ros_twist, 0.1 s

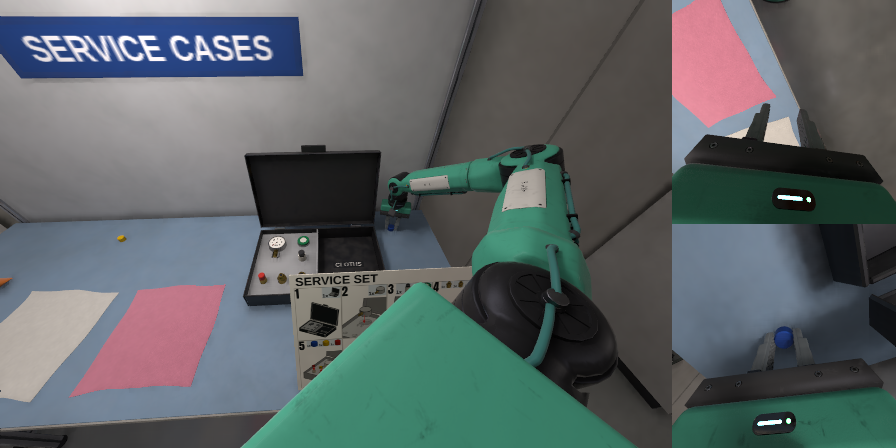R 485 -668 18, 0 0 -100, 80 60 0, 26. L 545 357 211, 1 0 -100, -30 95 0, 40. Base. Head -40 43. Camera 118 -54 666, 56 -47 -68, -64 -76 0

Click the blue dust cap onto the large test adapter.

right_twist: {linear: {x: 0.001, y: -0.001, z: 0.049}, angular: {x: 0.00, y: 0.00, z: 0.00}}
right_gripper: {position: 0.019}
left_twist: {linear: {x: 0.000, y: 0.000, z: 0.000}, angular: {x: 0.00, y: 0.00, z: 0.00}}
left_gripper: {position: 0.040}
cmd_vel: {linear: {x: 0.000, y: 0.000}, angular: {z: 0.00}}
head: {pan: 0.00, tilt: 0.00}
